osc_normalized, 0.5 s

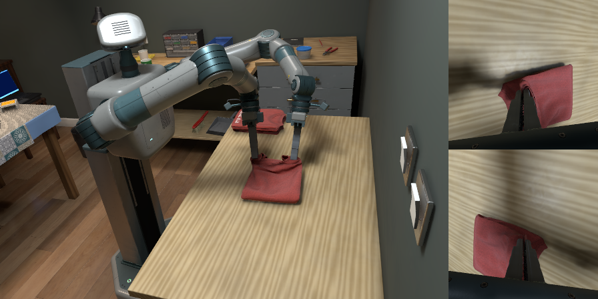R 480 85 872, 17 -35 -92, -17 91 -38, 4. L 624 109 872, -4 -39 -92, 17 -91 37, 3. Base. Camera 883 -962 1572, -39 77 -51, 91 39 -10

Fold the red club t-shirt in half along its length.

[-0.009, 0.066, -0.152, -0.060, -0.011, -0.002, 1.00, -0.012, 0.062, -0.150, -0.061, -0.009, 0.001, 0.99, 0.000, 0.000, 0.000]
